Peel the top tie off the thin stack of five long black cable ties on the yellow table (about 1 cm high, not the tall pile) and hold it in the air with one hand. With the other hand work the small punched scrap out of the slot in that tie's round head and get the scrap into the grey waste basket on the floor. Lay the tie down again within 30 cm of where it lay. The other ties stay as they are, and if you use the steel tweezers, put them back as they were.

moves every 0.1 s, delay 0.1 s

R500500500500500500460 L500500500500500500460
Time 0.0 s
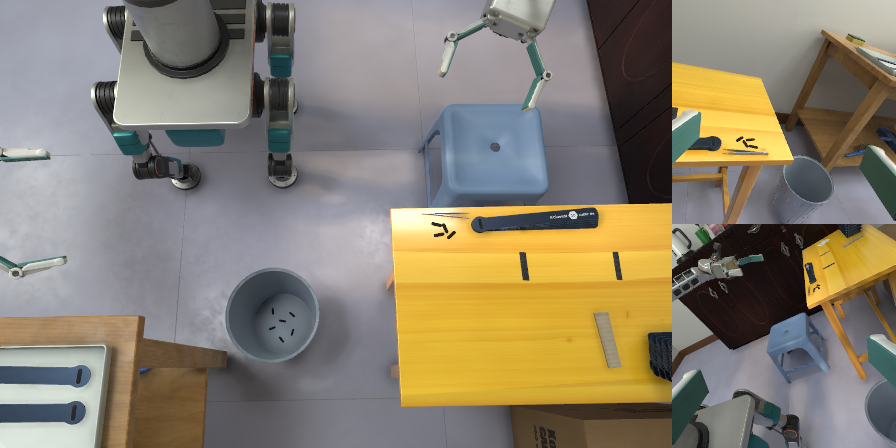C573 R395668305593528524514533407144e298674362 L560679360463526411407486534144e525649478

R502499498498500500460 L497501495499499502460
R506498496494500500460 L493503488497497506460
R511496492490501499460 L491504478495493511460
R515495489486501499460 L491504471494490514460
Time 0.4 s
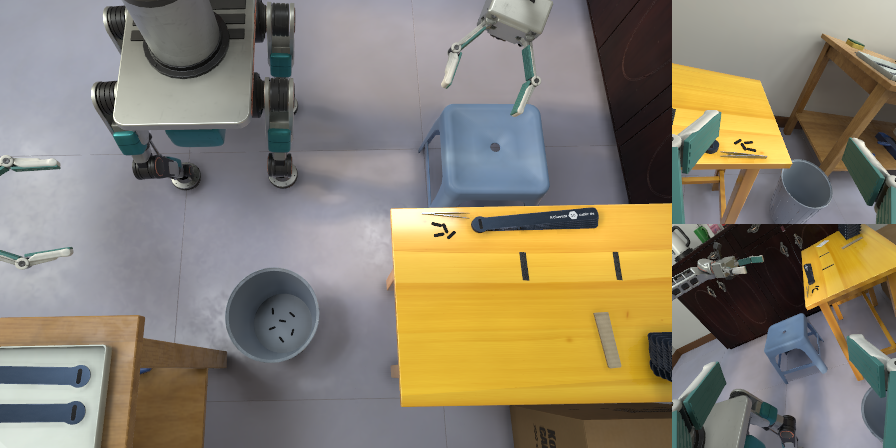C573 R396668304593529523514530405105e298674361 L558680358464523410407483533105e525650477

R517494488484501500460 L496503467494486516460
R519494487482501500460 L502502466495484516460
R519493487482501500460 L508502467496482516474
R519494488482501500464 L513501468497481515500
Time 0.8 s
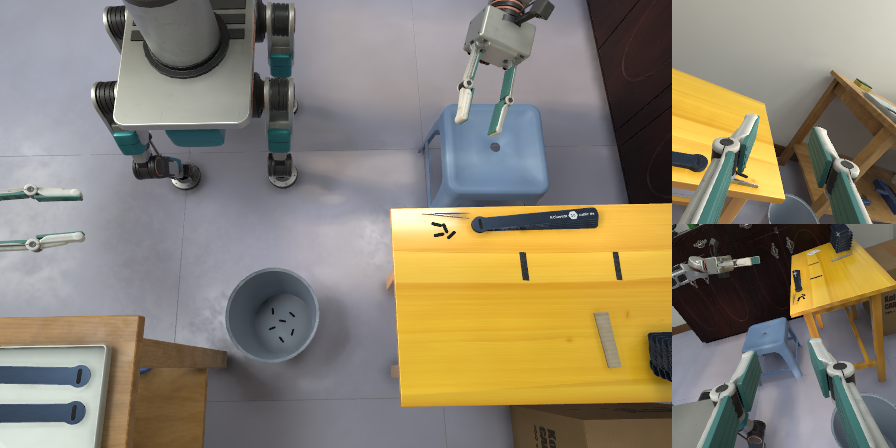C573 R401666300593532516513512402043e301674359 L558681347475512404407468520047e519660473

R519494488482502501500 L516501470497481514500
R519494488482502501500 L519501472498480514500
R519493489481502501500 L521502473499480514500
R519494489482502501500e512503496 L522503475500480515500
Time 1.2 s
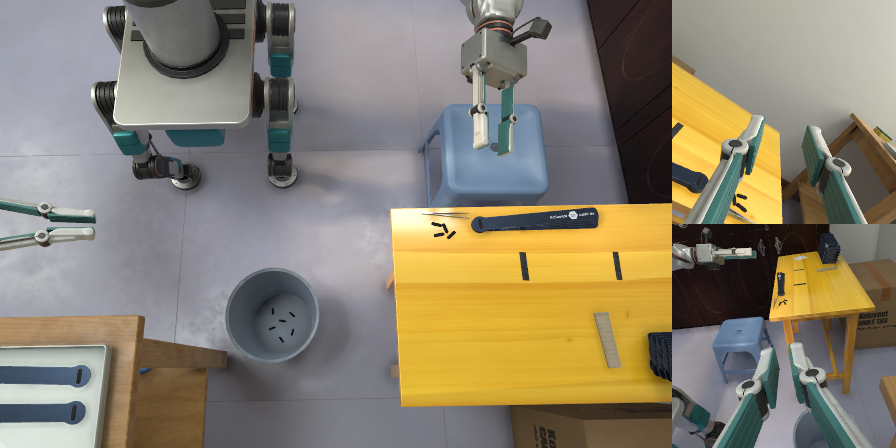C573 R407664297593535509512495401013e303674357 L562681339492506401410456504040e514668469

R519494490482502501500 L523504476501481515500
R519494490482502501500 L523505477501481515500
R518494490482502501500 L523505478502481515500
R517495489482502501500 L522505479502481516500
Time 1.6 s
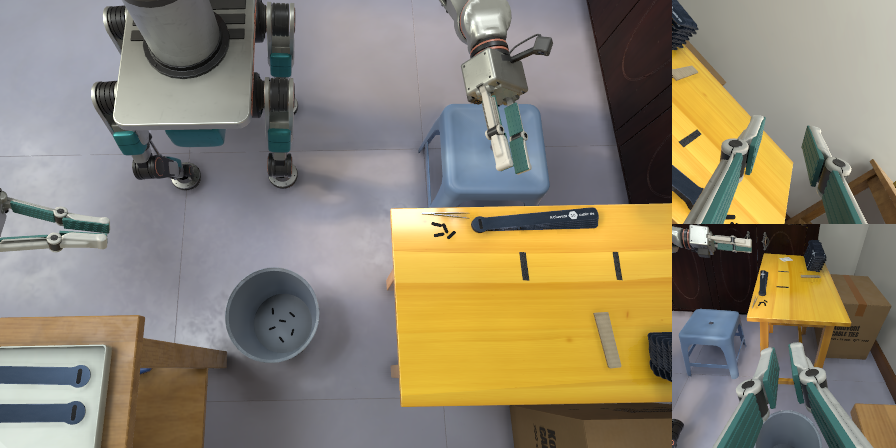C573 R414662293593537499510472404013e307674355 L570683329515508401422440484040e516670466

R518494490481502500500 L520506480502481516500
R518494490481501500500 L519508481503482516500
R517494490482502500500 L517511483504482516500
R516494490482502500500 L515513484506483517500
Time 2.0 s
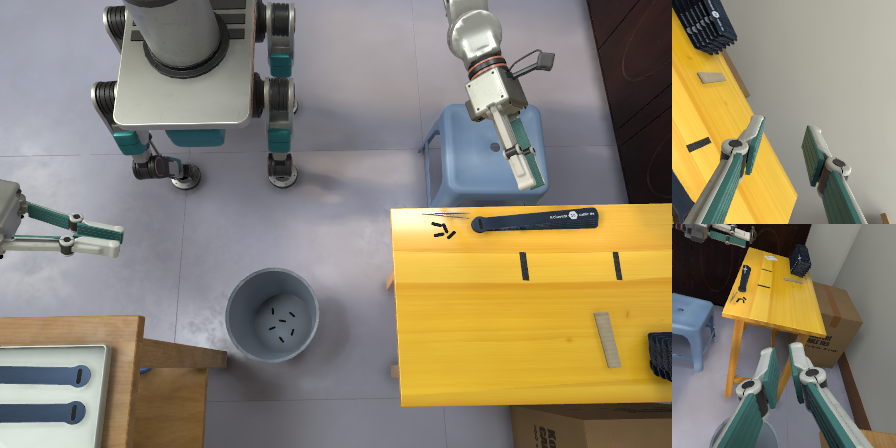C573 R419661290593536491509455411013e310675354 L576684323530513406437429470040e535657465

R517494491482502500500 L513515485507483517500
R517494491482502500500e513506502 L510515485508484517500
R516494490482502499500e514507502 L507516485509484517500
R516494490482501499500e513507503 L504516485510485517500
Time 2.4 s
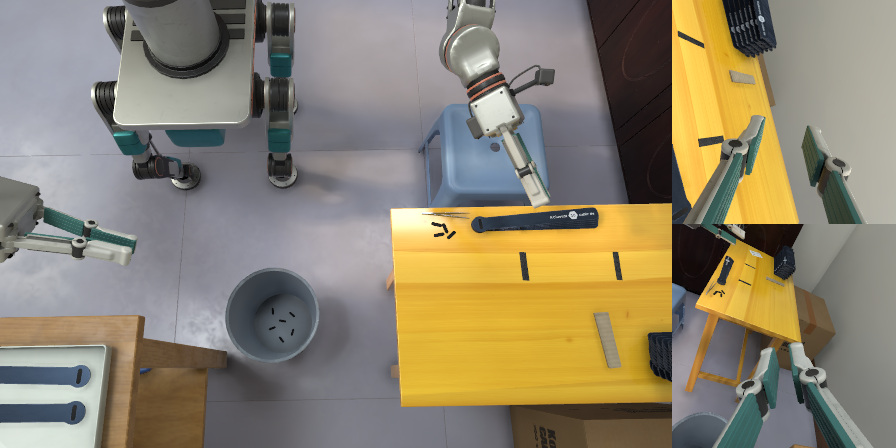C573 R425658287592533481507436423013e313676354 L581689317545527415461420454040e552646455

R515495490482501499500 L500516486512485516500
R515495490482501499500 L497516488514486516500
R515495491482501499500 L494516490516487514500
R515495491482501498500 L492516492517488513500
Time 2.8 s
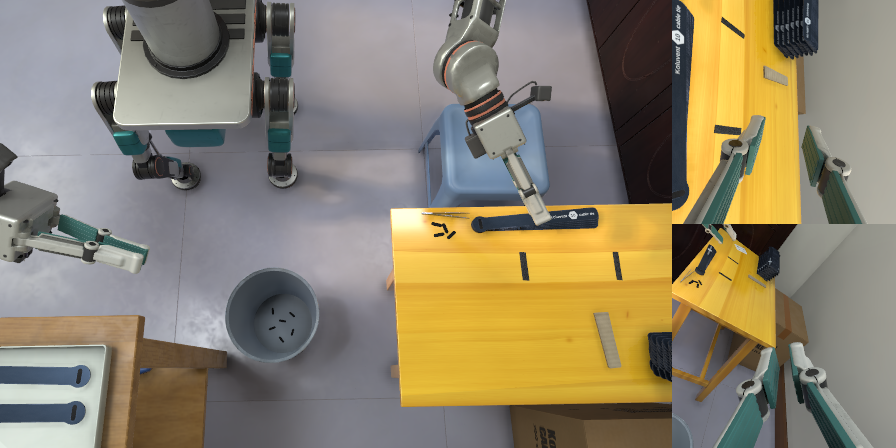C573 R429657284593528475505424436013e317678354 L581693313551543425481421441040e561642442

R514495491481502498500 L491515495519489510500
R514495491482502498500 L491513497521490508500e522473446
R513494492482501499500 L491511501522491505500
R512495492483501499500 L492508503522493503500
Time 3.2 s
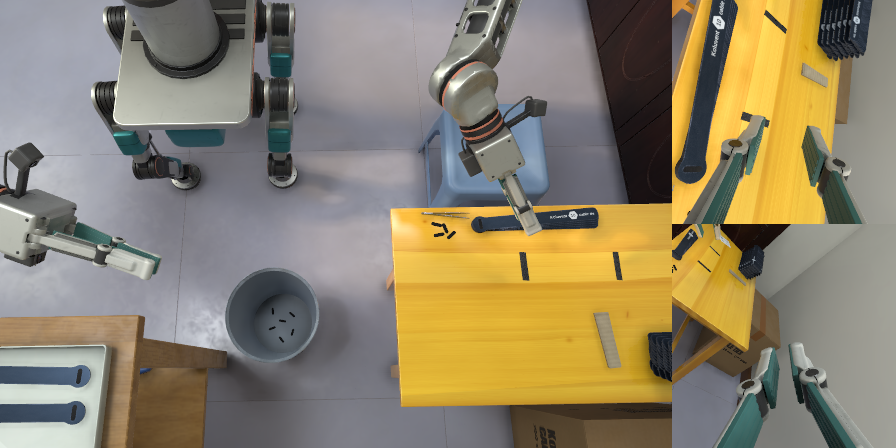C573 R435655281593519468503411455013e321680356 L578699311553565445500435424040e568636427

R511496492483501499500 L496505506522494500500e510478454
R511496492483501499500 L499502509522495498500e501500464
R512496492483502499500 L499500510523495497500
R512497492483502499500 L498498510523496496500
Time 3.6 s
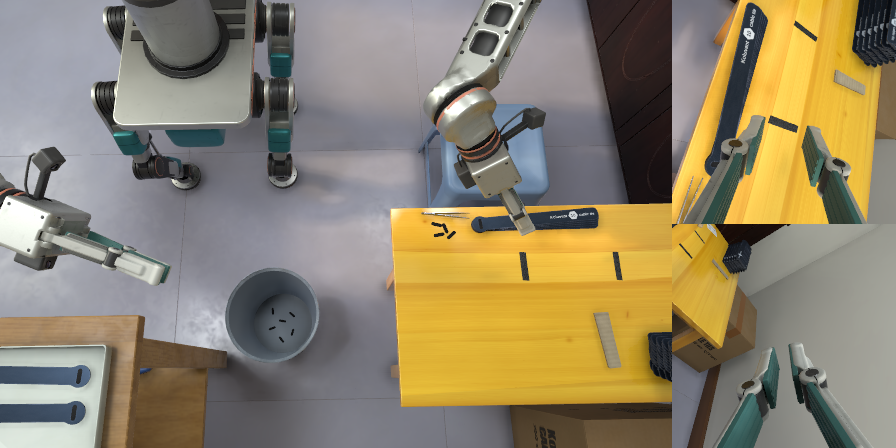C573 R439653278593512464502404473013e323681356 L577700313556576466506455411040e572629411

R511498493483502499500e510505503 L498496509523497494500
R509498493484502499500e509504502 L499493509523498492500
R508498495486501500500e507503502 L500491509522499491500
R506498496489501500500e505501501 L501489508520499491500
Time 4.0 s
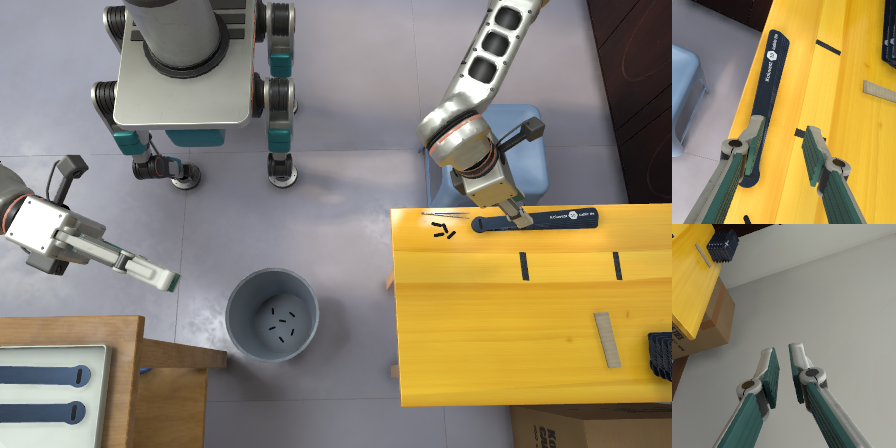C573 R442653276592504460500400491013e326682357 L576699316562578488508479402040e568639403

R504498498493501500500 L501489506517500492500
R502500498496501500500 L501491505513500494500
R501500499 L501494503509500495500
L501496502
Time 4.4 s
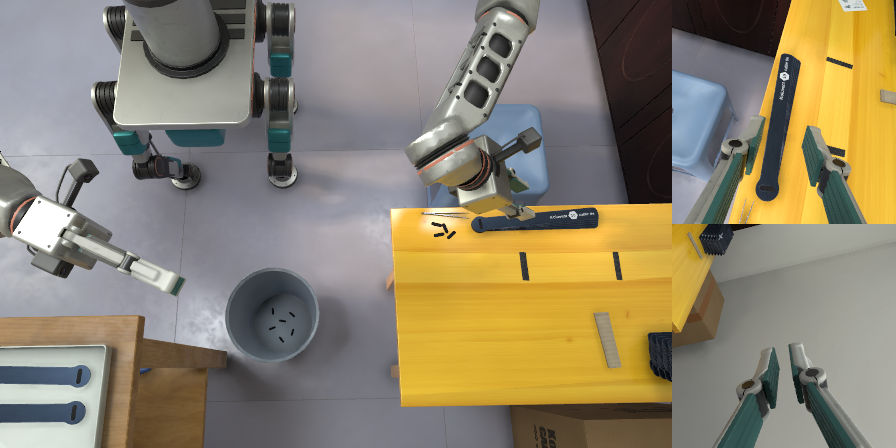C573 R444652275591500459500400500013e328682357 L576696318568573502507497400040e565646395

hold
hold
hold
L501511500500500502500
L503523499500499505500
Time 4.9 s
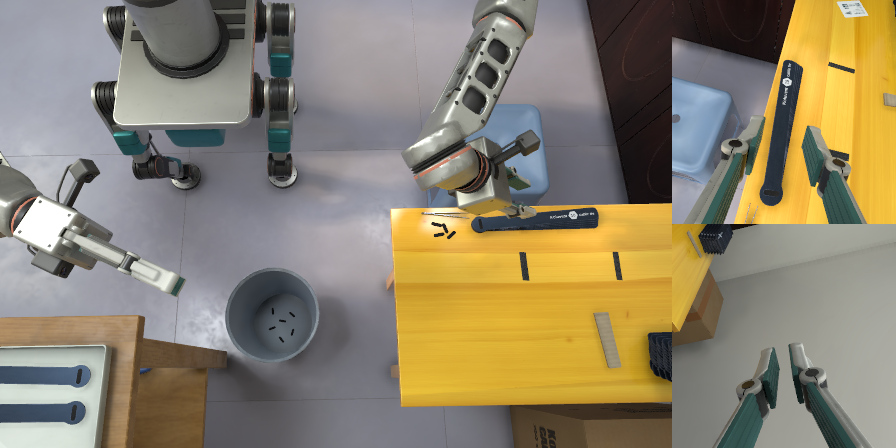C573 R444652275591500459500400500013e328682357 L577695319569572505507500400040e564647394

L504536499500499508500
L505543498499498509500
L506546498499498510500
L506547499499499509500
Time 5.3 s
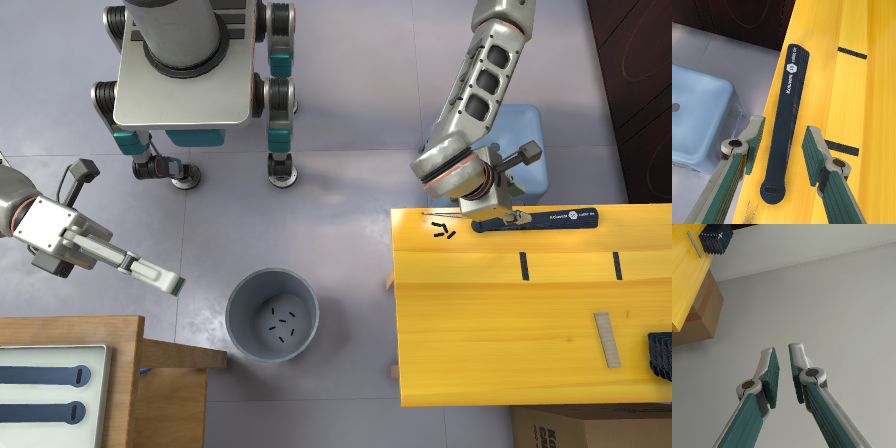C573 R444652275591500459500400500013e328682357 L578704318564577506508500400040e563649394

L505541499499499507500
L504534499
L503525499
L503519499
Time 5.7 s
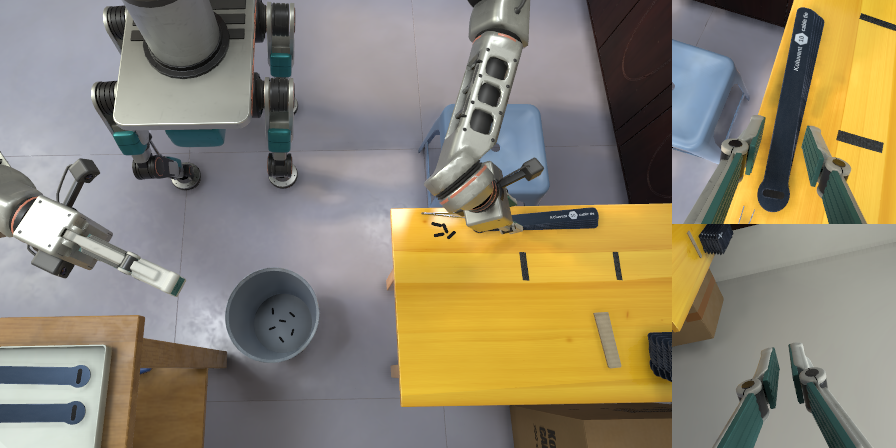C573 R444652275591500459500400500013e328682357 L580718318557582506510500401040e561652395

L502514500
L502510500
hold
hold
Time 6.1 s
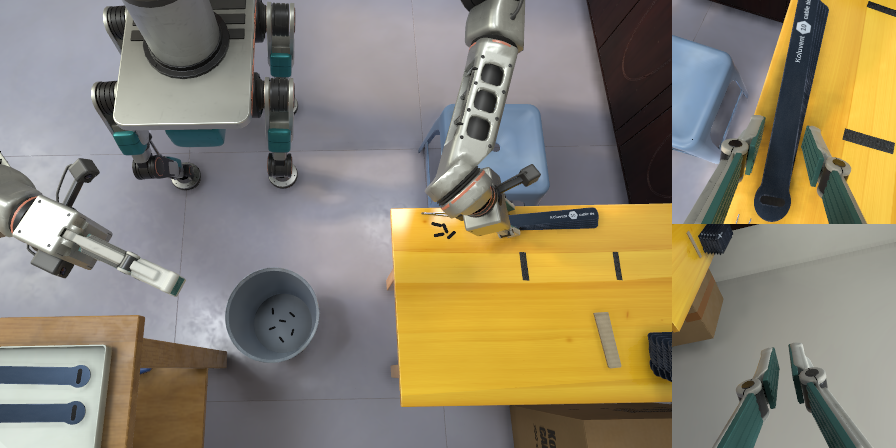C573 R443652275591500459500400500013e328682357 L580723318557582506510500401040e560654395

hold
hold
hold
L501500499504500501500
L501495498508500501500
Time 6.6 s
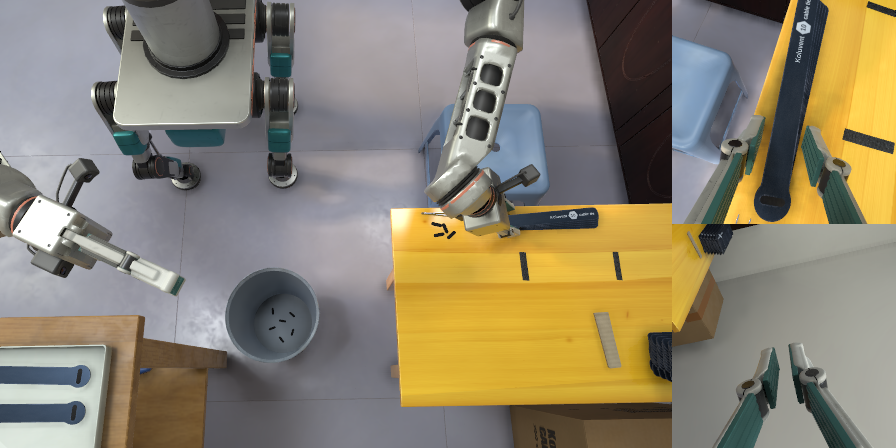C573 R443652275591500459500400500013e328682357 L580723318557582506510500401040e560654395

L500494498508500501500
hold
hold
L500498500
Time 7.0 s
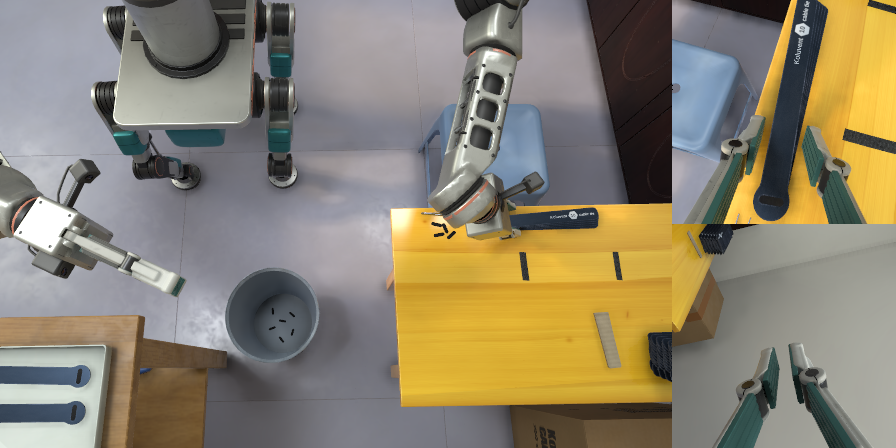C573 R444652275591500459500400500013e328682357 L580722317557582512510507401040e558655391

hold
hold
hold
L500500500500500500481
hold
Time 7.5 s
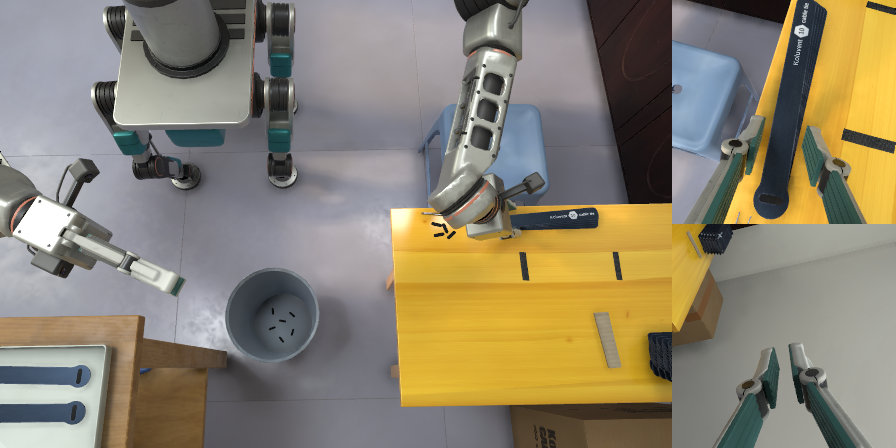C573 R444652275591500459500400500013e328682357 L580721317557582512510508401040e558655391

hold
hold
L501500500
L501497500
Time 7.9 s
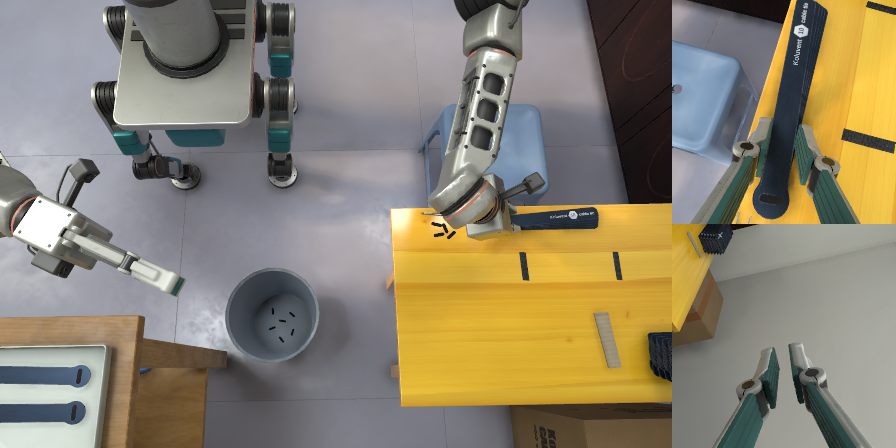C573 R444652275591500459500400500013e328682357 L580721317557582512510508401025e558655391

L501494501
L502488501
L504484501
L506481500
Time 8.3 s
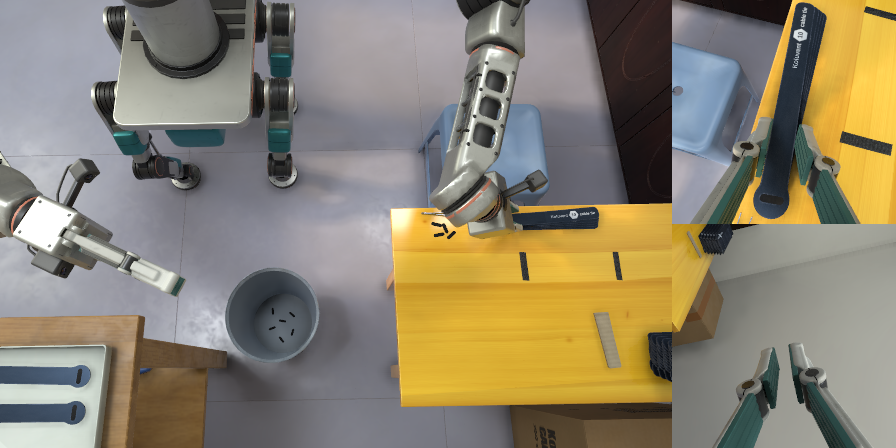C573 R444652275591500459500400500013e328682357 L581719317557582512510508401025e559654392

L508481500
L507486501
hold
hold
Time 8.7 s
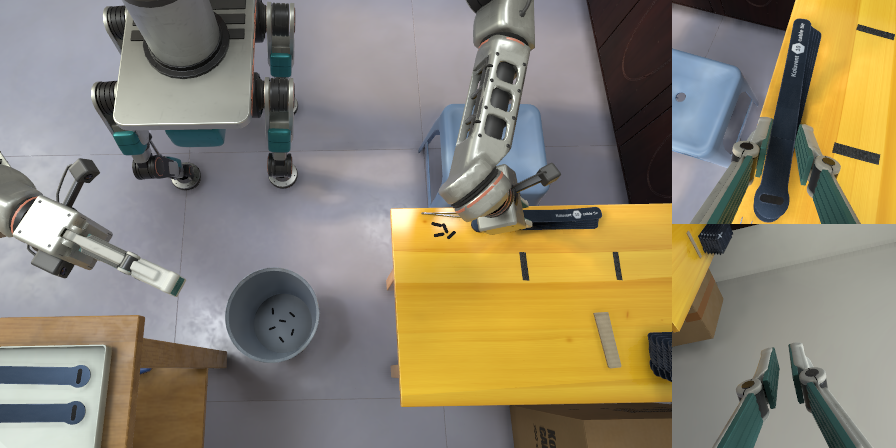C573 R444652275591500459500400500013e328682357 L583713317557582512510508401025e561651392

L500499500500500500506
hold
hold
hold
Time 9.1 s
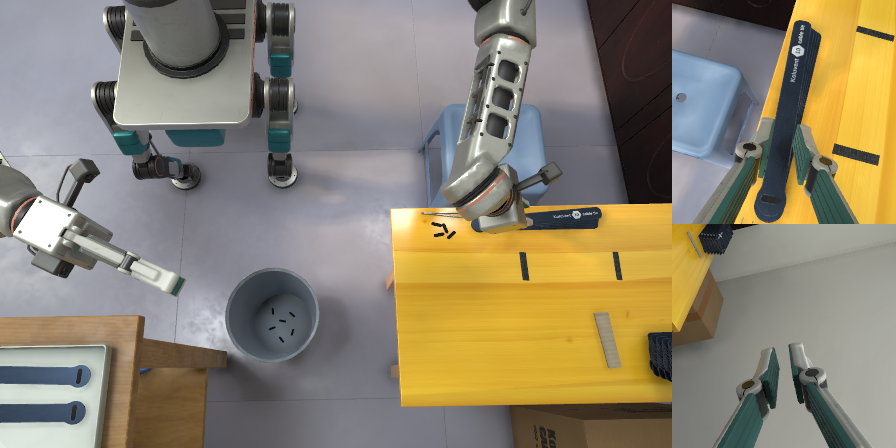C573 R444652275591500459500400500013e328682357 L583713317556582512510508401021e561651392

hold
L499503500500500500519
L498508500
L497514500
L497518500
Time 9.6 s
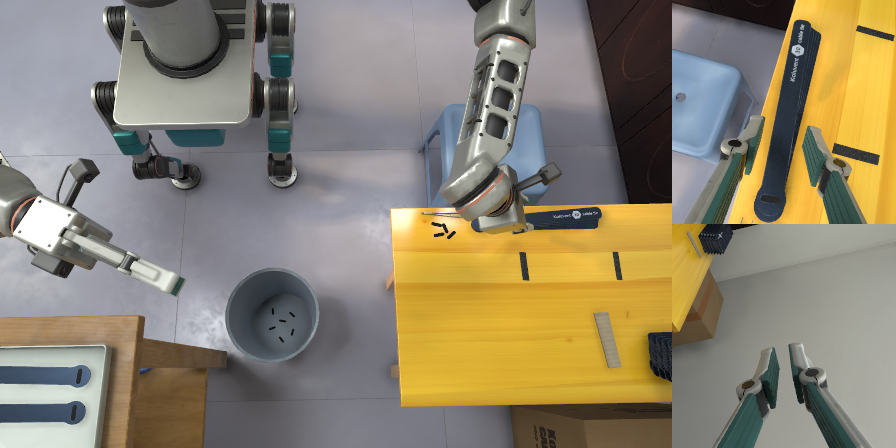C573 R444652275591500459500400500013e328682357 L583714317557582512510508401040e561651392

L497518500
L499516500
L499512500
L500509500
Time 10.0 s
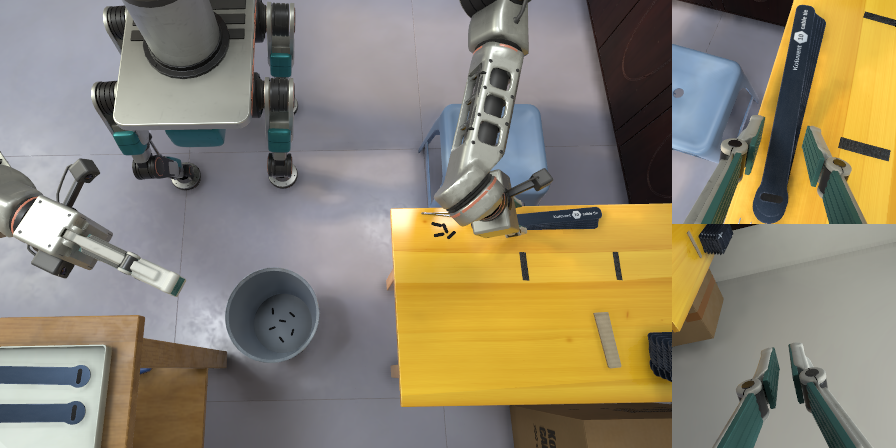C573 R444652275591500459500400500013e328682357 L582719317556582512510508401040e560654392

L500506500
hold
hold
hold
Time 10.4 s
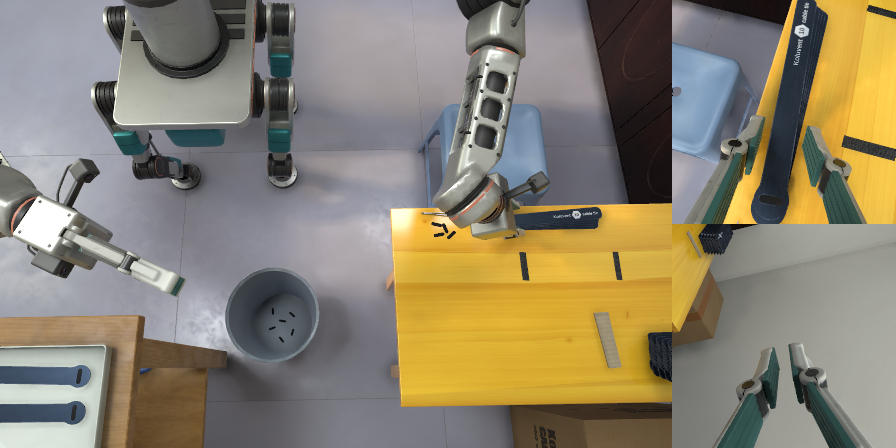C573 R444652275591500459500400500013e328682357 L582721317556582512510508401040e559654392

L500500500501500500481
hold
hold
L500500500500500500500
hold
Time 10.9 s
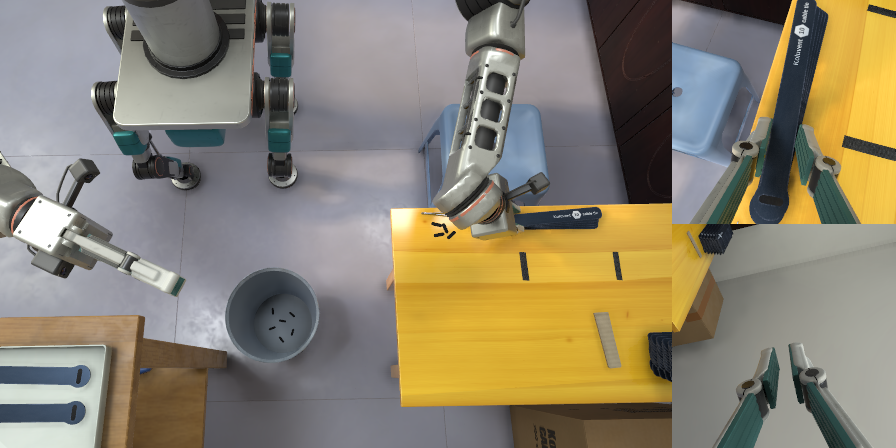C573 R444652275591500459500400500013e328682357 L582722317556582513510508401026e559655391

L500497500
L501493501500500500496
L502487501
L504483501
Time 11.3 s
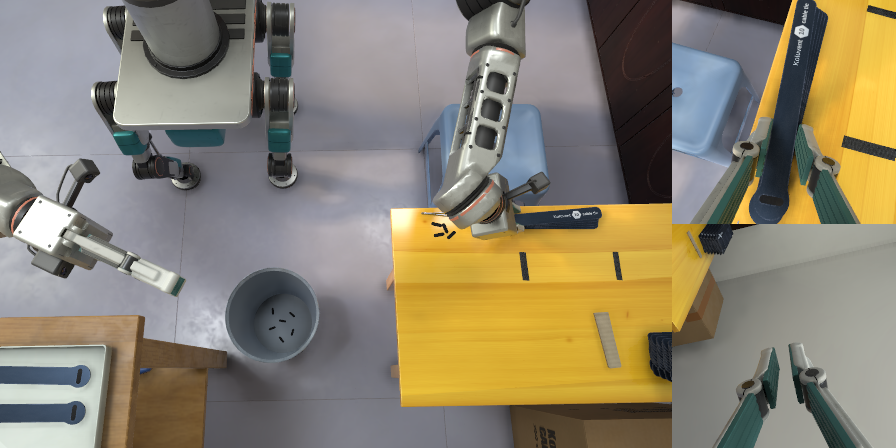C573 R444652275591500459500400500013e328682357 L582721317556582512510508401025e559654391

L506481500
L509480500
L507486500
hold
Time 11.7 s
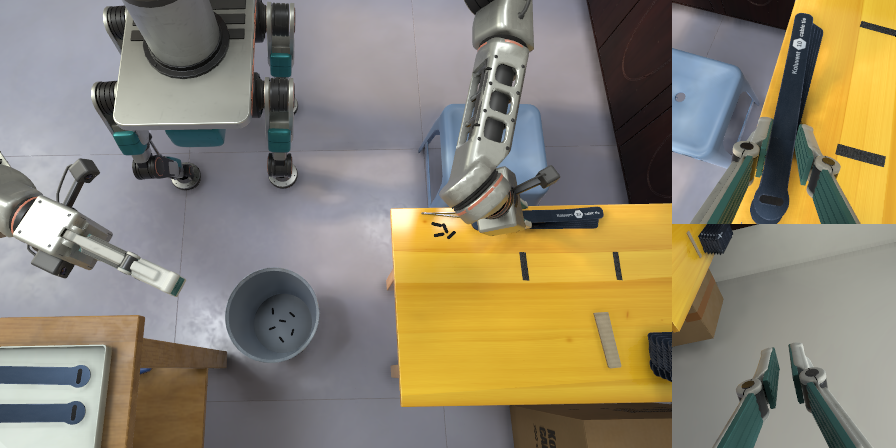C573 R444652275591500459500400500013e328682357 L584715318556582512510508401025e561651392

hold
L500499500
hold
hold
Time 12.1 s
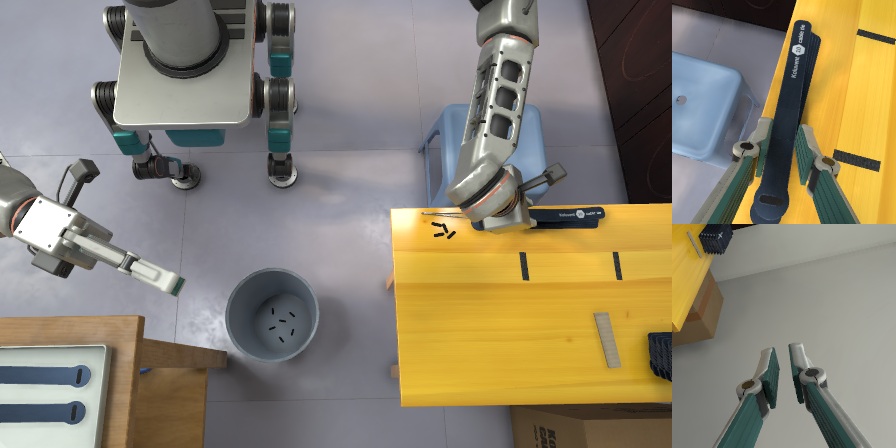C573 R444652275591500459500400500013e328682357 L585713318556582513510508401025e562650392

hold
hold
L509489502
L517477503
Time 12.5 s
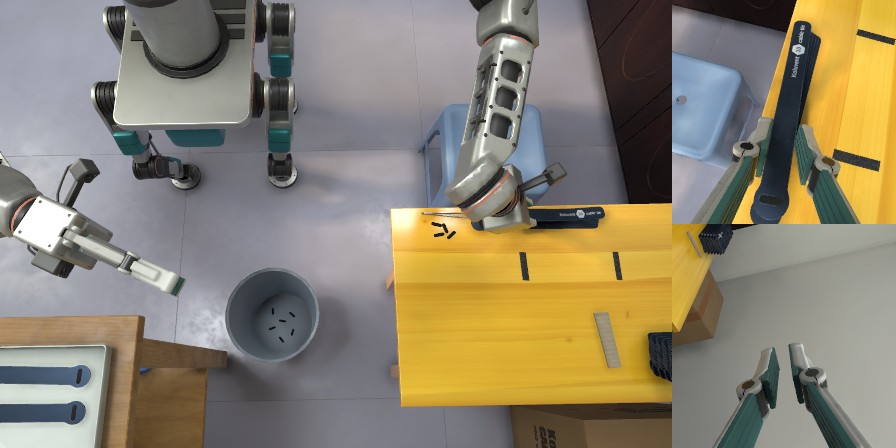C573 R444652275591500459500400500013e328682357 L585713318556582513510508401025e562650392

L525460503
L526448501
L519439497500502500500
L507434491500505500500
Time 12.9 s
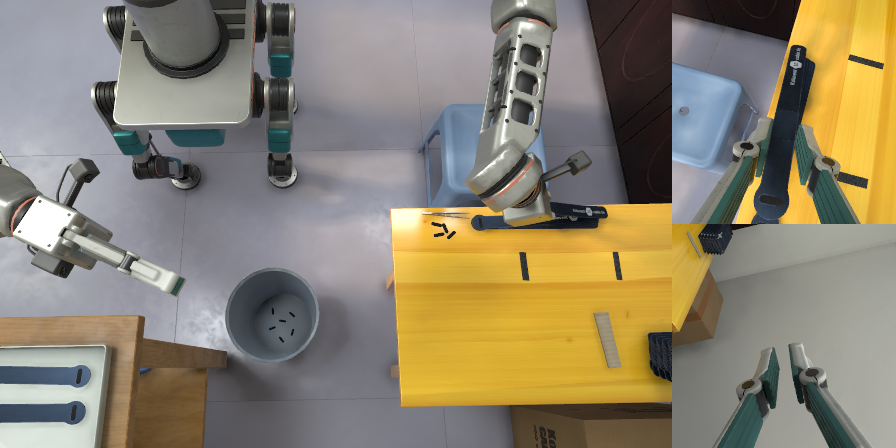C573 R444652275591500459500400500013e328682357 L591703319557582512510508401025e565643394

L493435486500511500500
L483439482500516500500e506480497
L474445480500521500500e504485496
L468449478500523500500
